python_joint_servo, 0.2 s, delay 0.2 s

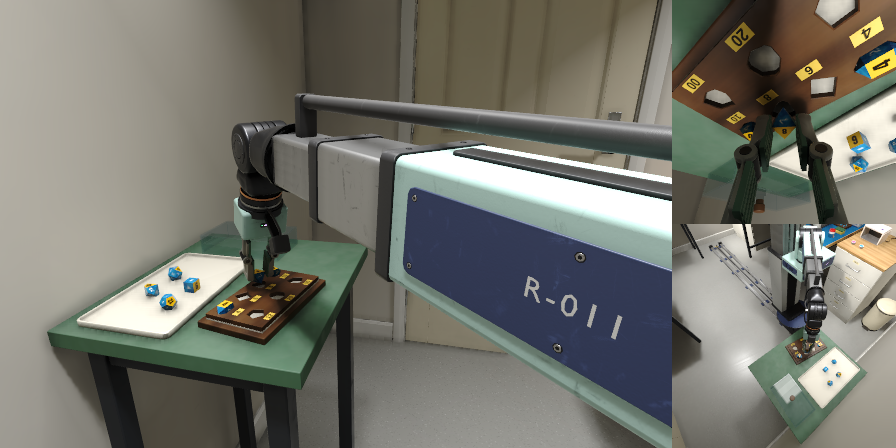R joints 42 93 95 84 -1 -75 4, 574 -479 56, 22 -23 -95, 71 70 0, 21. Torso joints 567. Base. Camera 274 89 337, 26 -92 -31, -96 -26 -2
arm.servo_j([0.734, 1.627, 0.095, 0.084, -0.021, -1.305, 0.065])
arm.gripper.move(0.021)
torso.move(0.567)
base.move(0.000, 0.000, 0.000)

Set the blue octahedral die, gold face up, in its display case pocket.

arm.servo_j([0.738, 1.619, 0.094, 0.084, -0.011, -1.292, 0.054])
arm.gripper.move(0.012)
